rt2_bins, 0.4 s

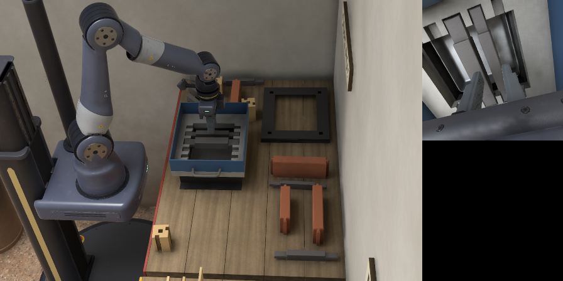R 385 161 135, 0 0 -100, 2 100 0, 29. Base. Camera 642 -1259 1465, -13 71 -69, 99 11 -8

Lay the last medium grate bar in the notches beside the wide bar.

0 156 86 146 128 128 41 169 128 128 128
